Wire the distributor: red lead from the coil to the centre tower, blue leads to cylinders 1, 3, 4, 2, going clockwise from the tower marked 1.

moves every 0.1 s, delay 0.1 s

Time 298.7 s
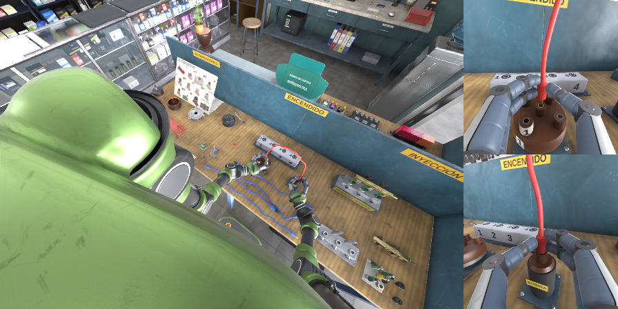C563 R600718321531502595595493469008t500488644i512512647m488513646e560657215 L554718358575505566566503425007t500515644i512492646m488490647e467657279

L500508499
L500508499
L500507500
L500508499
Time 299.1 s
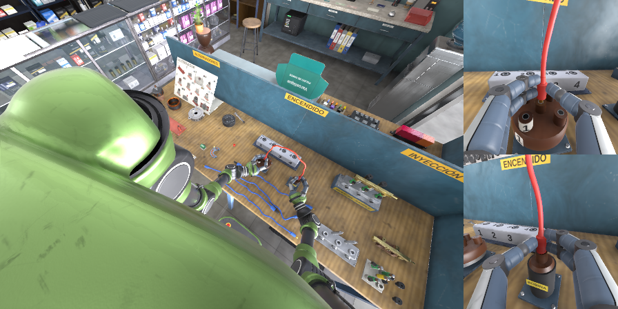C563 R600718321531502595595493469008t500488644i512512647m488513647e559657215 L554720358575505566566503425007t500515644i512492646m488490647e469657281

L499509499
L499509499
L499510499
L500511499
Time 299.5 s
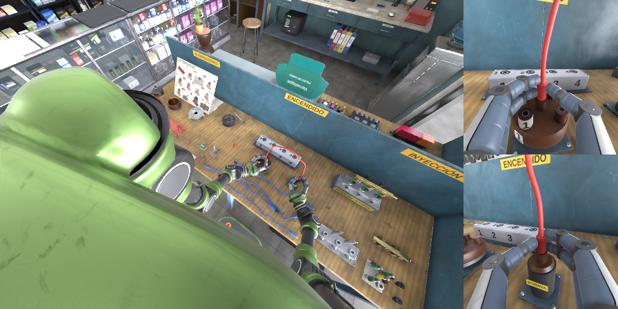C563 R600719321531502595595493469008t500488644i512512647m488513647e560657216 L554722358575504566566503425007t500515644i512492646m488490647e470657283

L500512499
L499512499
L499514499
L499516499
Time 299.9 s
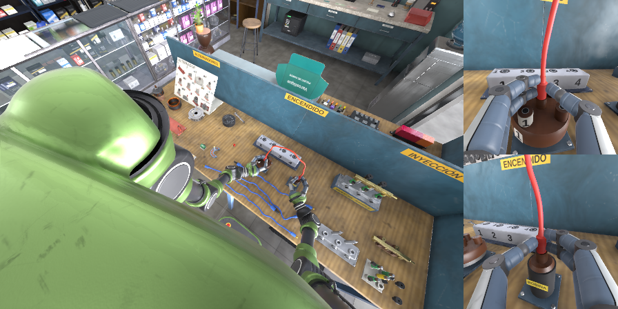C563 R601719322532502595595493469008t500488644i512512647m488513647e560656216 L554723358575503566566503425007t500515644i512492646m488490647e472657286

R501500501 L500500500
L500500500498500502500
L500500500
hold
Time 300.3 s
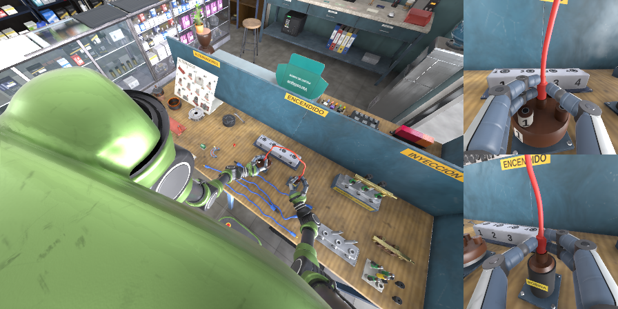C563 R601718322531502595595493469008t500488644i512512647m488513647e560656216 L554723358575504566566503425007t500515644i512492646m488489647e471657285

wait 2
Rt500517492i500485493m500484493 L500501499t500482492i500515493m500516493
Rt500507497i500494497m500493497 L500500499t500492497i500504497m500506497
R500499501t500495500i500505499m500504499 Lt500503500i500491499m500494499
R500498500t500491502i500508500m500508500 L499499498499500501500t500507502i500487500m500489500
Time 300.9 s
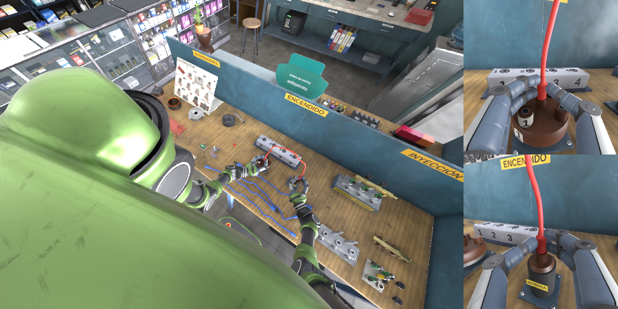C563 R600718321531502595595493469009t500488644i512513646m488513647e560657215 L554723358575504566566503425008t500515644i512491646m488489647e470657284

R499496495t500490502i500509500m500508500 L495497495t500508502i500487501m500489500
R497493489499500500500t500492502i500507501 L490493491499500501500t500507502i500491501
R494488480497500501500t500497500i500503500m500502500 L484487484498501503500t500503500i500497500m500497500
R493483474494499502500 L478482477496502505500t500500499
